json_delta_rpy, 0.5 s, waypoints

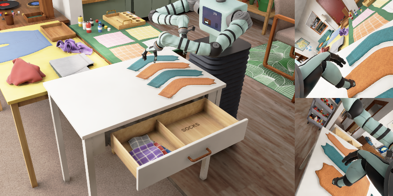R 338 28 952, 2 6 -100, 53 84 6, 52, tips 13 7 104, 18 71 105, 3 71 105. L 607 18 950, 2 -6 -100, -50 86 -6, 52, tips 13 -7 104, 18 -72 105, 3 -71 105. Base. Camera 1611 1528 1853, -46 -70 -55, -84 54 2

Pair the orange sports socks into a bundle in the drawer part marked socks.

{"right": {"position": {"x": 15.5, "y": 5.4, "z": -53.7}, "rotation": {"roll": -2.7, "pitch": 0.9, "yaw": 2.8}, "thumb": {"thumb_x": 0.0, "thumb_y": -0.1, "thumb_z": 0.0}, "index": {"index_x": -0.1, "index_y": -0.1, "index_z": -0.1}, "middle": {"middle_x": 0.0, "middle_y": 0.2, "middle_z": 0.0}}, "left": {"position": {"x": 30.7, "y": -1.7, "z": -52.5}, "rotation": {"roll": 2.7, "pitch": 0.8, "yaw": -2.4}, "thumb": {"thumb_x": 0.0, "thumb_y": 0.1, "thumb_z": 0.0}, "index": {"index_x": 0.0, "index_y": 0.3, "index_z": 0.0}, "middle": {"middle_x": 0.1, "middle_y": 0.4, "middle_z": -0.1}}, "base": {"forward": 0.0, "left": -0.2, "turn_left": 0.0}}
